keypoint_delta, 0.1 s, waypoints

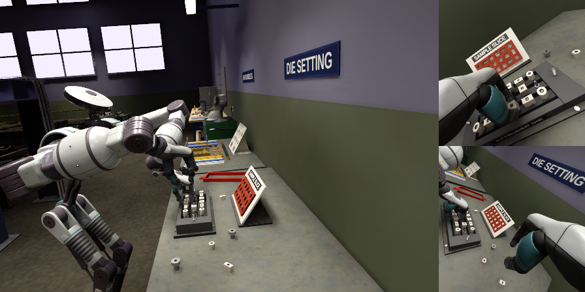R -143 315 899, 14 98 14, 69 -20 69, 16, tips 21 33 153, 23 84 155, 9 54 93. L -209 552 1274, 3 100 0, -99 3 -10, 8, tips 22 -37 153, 24 -76 155, 9 -56 78. Base. Camera 1497, -2 22 98, 100 8 0

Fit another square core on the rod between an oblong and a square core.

R500501501496500497503498502t500500500i500500500m499500500 L500500500508500501492500499t499500500i500501500m500501501 B500500500
